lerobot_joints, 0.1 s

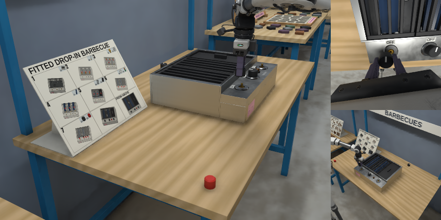R joints -62 106 97 126 82 74 -70, 631 -4 173, 1 0 -100, 14 -99 0, 36. Torso joints 670. Base. Camera 311 1115 543, 45 -79 -42, -87 -49 -2
{"j1.pos": -61.6, "j2.pos": 106.0, "j3.pos": 97.3, "j4.pos": 126.2, "j5.pos": 81.5, "j6.pos": 74.5, "j7.pos": -70.4, "grip.pos": 33, "t1.pos": 670.3, "forward.pos": 0.0, "left.pos": 0.0, "turn_left.pos": 0.0}

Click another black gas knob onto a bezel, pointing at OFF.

{"j1.pos": -58.8, "j2.pos": 105.4, "j3.pos": 99.3, "j4.pos": 126.4, "j5.pos": 82.8, "j6.pos": 73.3, "j7.pos": -78.8, "grip.pos": 24, "t1.pos": 670.3, "forward.pos": 0.1, "left.pos": 0.0, "turn_left.pos": 0.0}
